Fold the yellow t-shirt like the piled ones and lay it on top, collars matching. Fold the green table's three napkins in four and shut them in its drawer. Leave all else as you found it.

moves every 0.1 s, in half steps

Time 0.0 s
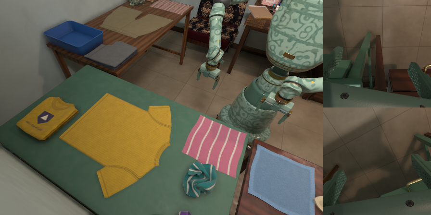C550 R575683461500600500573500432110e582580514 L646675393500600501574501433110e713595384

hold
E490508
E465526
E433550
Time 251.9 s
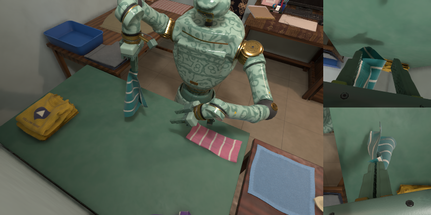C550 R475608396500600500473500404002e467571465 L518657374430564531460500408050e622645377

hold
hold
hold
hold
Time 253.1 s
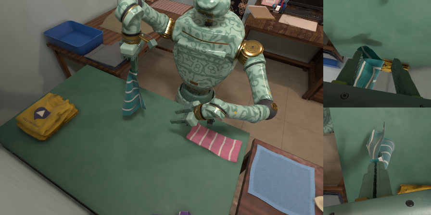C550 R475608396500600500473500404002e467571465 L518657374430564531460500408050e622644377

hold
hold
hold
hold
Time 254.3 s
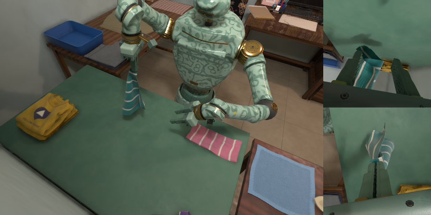C550 R475608396500600500473500404002e467571465 L518657374430564531460500408050e622645377

hold
hold
L488496503501502502500
L476492504501502504496
L465490504501504504500
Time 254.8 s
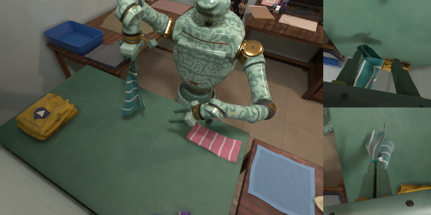C550 R475608396500600500473500404002e467571465 L515656374429563532459500409046e620645377

L460490505502504503497
L457490507503504505500
L455490508502504506496
L453490509502504506500
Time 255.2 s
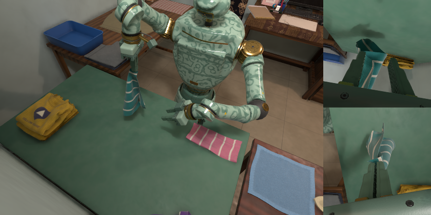C550 R475608396500600500473500404002e467571465 L506655375428560535456500410039e611645377

L451492513502506506497
L452494518503506508500
L451496521504504507500
L454498521502502503500
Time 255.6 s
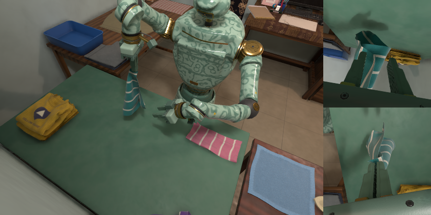C550 R475608396500600500473500404002e467571465 L496653378427556540452500412036e601645379

L456498524
L457500526
L458502523498500501497
L461502521
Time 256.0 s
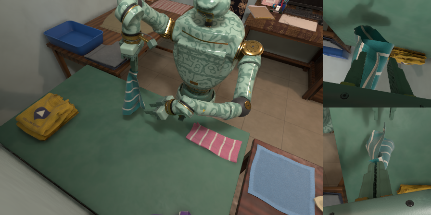C550 R475608396500600500473500404002e467571465 L487654383427556540452500412034e593645381

L466504521
L471504517
L476504514
L485502510
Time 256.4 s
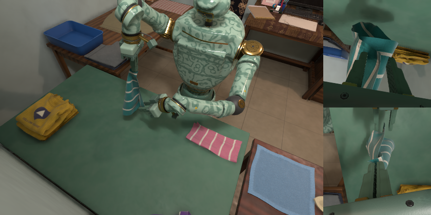C550 R475608396500600500473500404002e467571465 L480655387427556540452500412033e587645383

hold
hold
hold
hold
L501498502500500500467
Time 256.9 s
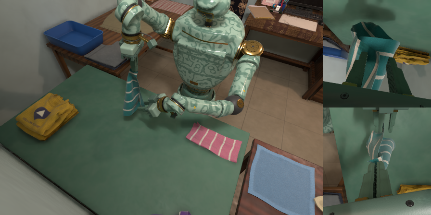C550 R475608396500600500473500404002e467571465 L479655387427556540452500412033e587645383

hold
hold
hold
hold
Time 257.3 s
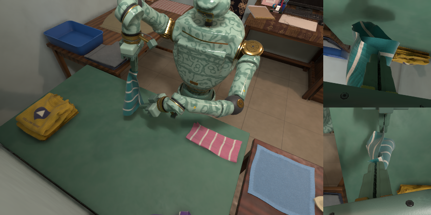C550 R475608396500600500473500404002e467571465 L479655387427556540452500412002e587645383

hold
hold
hold
R499500503500514500500 L504498499499500498500
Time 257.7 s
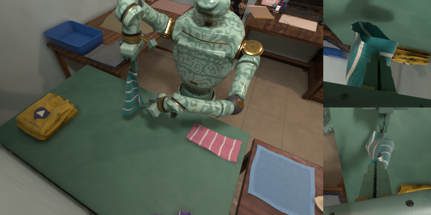C550 R475608396500600500473500404002e467571465 L479655387427556540452500412002e587645383

R501500504500528500500 L511498498498500497500
R501500504498536501500 L515498497498500494500
R501500504498536501500 L516498499498500494500
R502502506500534500500 L516498499496500493500
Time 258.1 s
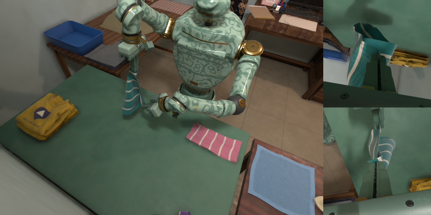C550 R474608396500600500452500412002e466571466 L482655387429559539452500412002e588643382

R503502505500534500500 L518498498496500493500
R501502504500534500500 L518496498496500493500
R501502504500536500500 L519496497497500492500
R502502506499536498500 L519496497496500491500
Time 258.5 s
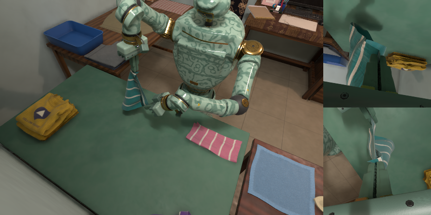C550 R474609397500600501431500428002e465571466 L485655386432564537452500412002e590641381

R502502506497534499500 L519496497494500492500
R500504507498534501500 L521494498494500492500
R500504507500534500500 L522494497496500491500
R502502506500534500500 L522494497496500491500
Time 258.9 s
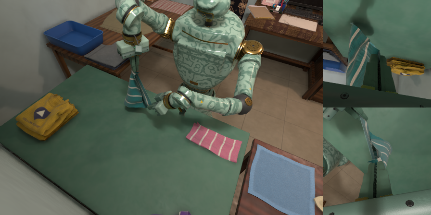C550 R475610398500600500415500447002e464572467 L490654385436569534452500412002e593638379

R502502506500536500500 L522492497494500492500
R503502508500536500500 L522492497493500490500
R501504509500534500500 L524490496495500489500
R500504507500534500500 L522490497495500489500
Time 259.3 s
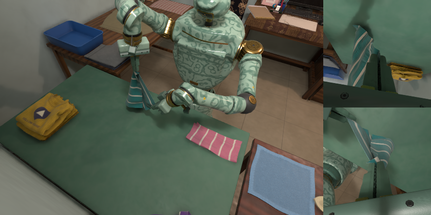C550 R475611400500600500404500471002e462572468 L494652384441575531453500412002e595634377

R500504507500534500500 L522488497493500490500
R500502507500534500500 L525488498493500490500
R500502507500536500500 L525488498495500489500
R502504506500536500500 L523486499495502489500
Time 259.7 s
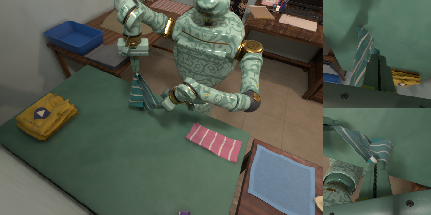C550 R475612401500600500400500497002e461573469 L499650383447580528453500412002e597630376

R503504508500534500500 L522484497495502489500
R501504509500534500500 L522484497495500489500
R501504509498534501500 L521484498494500487500
R500504507500536500500 L522482500492500488500
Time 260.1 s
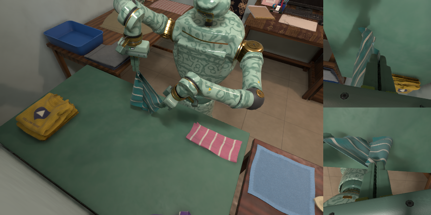C550 R475613402500600500403500522002e459574470 L504647383454585525452500412002e597624375

R500504507500536500500 L522482500493500490500
R502504506500534500500 L522482500495500489500
R503504508500534500500 L519480499494500487500
R501504509500534500500 L517478501494500487500
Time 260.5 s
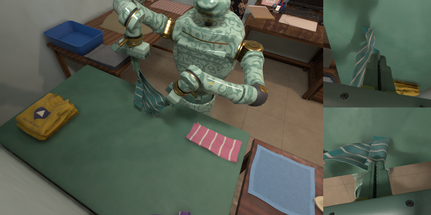C550 R475614403500600500411500547002e458574471 L508644382461590521452500412002e598618375

R500504507500536500500 L518478502495500489500
R500504507500536500500 L518480502493500490500
R502504506500534500500 L517478501493500490500
R501504509498534501500 L516478502495500489500
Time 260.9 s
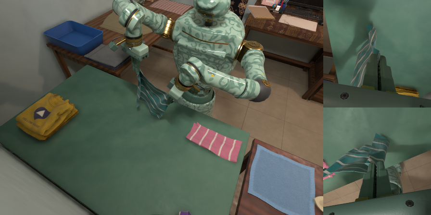C550 R475615405500600500426500568002e457575472 L512639382468593517452500412002e598612375

R501504509498534501500 L516478502494500487500
R501504509500536500500 L516478502493500490500
R502502506500536500500 L514476503493500490500
R502502506500534500500 L514478503495500489500
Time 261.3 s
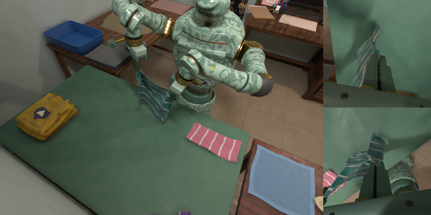C550 R475616406500600500447500585002e455576473 L515635383476596513452500412002e597605376

R500504507500534500500 L512478504495500489500
R500504507500534500500 L511478505493500490500
R502504506500534500500 L509476503494500492500
R502504506499536498500 L509478503496500491500
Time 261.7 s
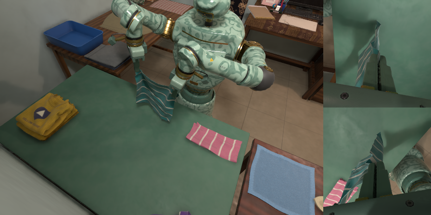C550 R475617407500600500469500595002e454577474 L517631383483598509452500412002e595599378

R502504506499536498500 L509478503496500491500
R500502507500534500500 L508480504494500492500
R502502506500534500500 L508480504494500492500
R502502506500534500500 L508480504496500491500
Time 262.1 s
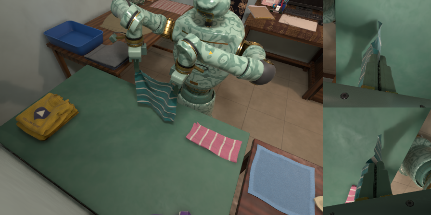C550 R475618408500600500495500600002e453578475 L519626384490599505452500412002e594593380

R499502506500534500500 L506480506496500491500
R499502506500536500500 L506482506496500493500
R502502506500536500500 L506482506496500493500
R503502505500536500500 L505482504497500495500
